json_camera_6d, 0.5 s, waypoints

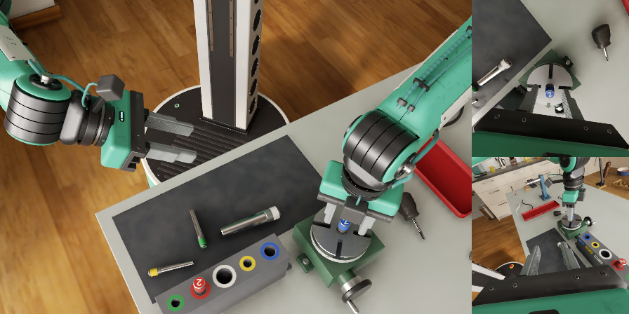R -76 -22 694, 85 18 49, 14 81 -56, 40. L 181 105 756, 0 57 82, 93 31 -21, 46. Camera 785, 0 -57 -82
{"right": {"position": [-0.076, -0.022, 0.694], "rotation": [0.499, -0.551, -0.669, 0.144, 0.814, -0.562], "gripper": 0.040}, "left": {"position": [0.181, 0.105, 0.756], "rotation": [0.372, -0.762, 0.530, 0.928, 0.308, -0.209], "gripper": 0.046}}

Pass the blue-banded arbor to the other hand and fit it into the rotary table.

{"right": {"position": [-0.076, -0.023, 0.694], "rotation": [0.499, -0.551, -0.669, 0.144, 0.814, -0.563], "gripper": 0.041}, "left": {"position": [0.181, 0.059, 0.691], "rotation": [0.372, -0.762, 0.530, 0.928, 0.309, -0.206], "gripper": 0.074}}
